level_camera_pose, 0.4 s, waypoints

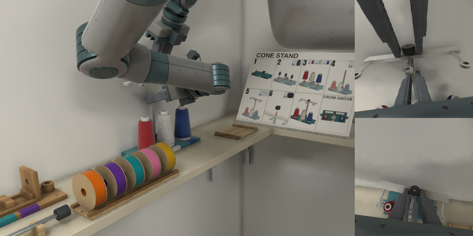R -80 126 1065, -38 86 32, 64 0 77, 31. L -90 209 1074, -73 30 61, 64 0 77, 11. Base. Camera 365, -1 25 97, 100 4 0
R480531516462586532564500577031 L478552519427530561564500577011 B500500500

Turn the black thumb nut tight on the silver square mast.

R476532519462586532564500577031 L478552519427531561564500577000
